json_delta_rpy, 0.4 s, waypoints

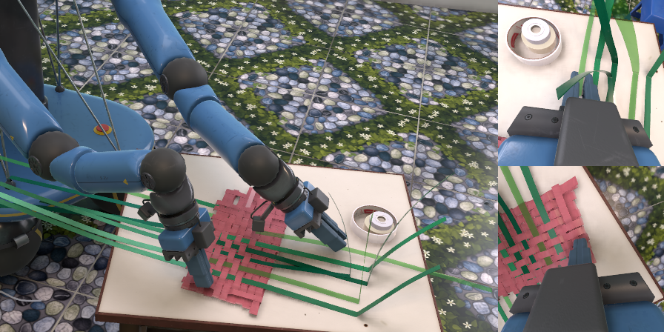R 779 -118 449, 39 13 -91, 34 -94 1, 0. L 867 147 456, 61 47 -64, 61 -79 0, 11. Camera 1404 -740 1373, -53 60 -60, 69 72 10

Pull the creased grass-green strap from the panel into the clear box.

{"right": {"position": {"x": -0.5, "y": 0.9, "z": -10.4}, "rotation": {"roll": 0.1, "pitch": 0.7, "yaw": 0.1}}, "left": {"position": {"x": -1.7, "y": -1.0, "z": 1.1}, "rotation": {"roll": 0.0, "pitch": 0.2, "yaw": -0.1}, "grip": 0.08}}
